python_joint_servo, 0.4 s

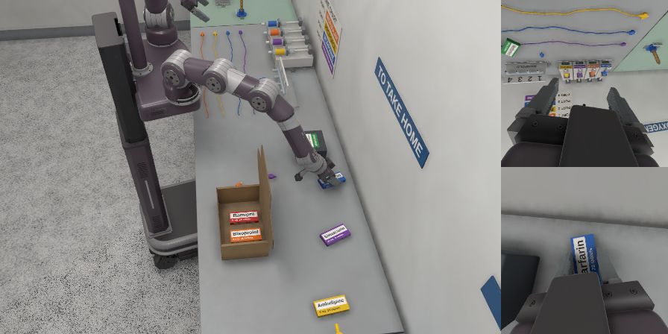R joints 43 83 4 62 -96 -27 56, 549 -513 872, 61 4 -79, 8 -100 0, 45. L joints 68 -4 39 125 91 39 9, 300 406 1136, 68 1 -73, 23 94 23, 94. Torso joints 851. Base. Camera -116 -1465 2186, 21 63 -75, 95 -32 0
right.servo_j([0.757, 1.457, 0.062, 1.090, -1.680, -0.468, 0.973])
right.gripper.move(0.045)
left.servo_j([1.187, -0.069, 0.682, 2.187, 1.581, 0.678, 0.164])
left.gripper.move(0.094)
torso.move(0.851)
base.move(0.000, 0.000, 0.000)

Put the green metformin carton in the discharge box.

right.servo_j([0.760, 1.384, 0.078, 1.154, -1.671, -0.469, 0.960])
right.gripper.move(0.042)
left.servo_j([1.150, -0.055, 0.661, 2.165, 1.507, 0.650, 0.139])
